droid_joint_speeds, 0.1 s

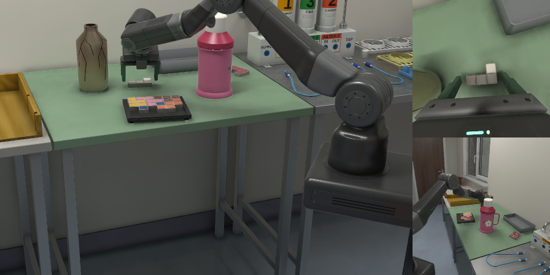R joints 10 66 43 -26 55 -118, 799 -268 33, 23 -40 -89, -87 -50 0, 93. Torso joints 375. Base. Camera -55 1511 680, 30 -87 -40, -94 -34 2

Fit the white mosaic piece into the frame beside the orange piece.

[0.00, 0.03, 0.02, -0.02, -0.04, 0.03, 0.15, 0.000, 0.000, 0.000, 0.00]
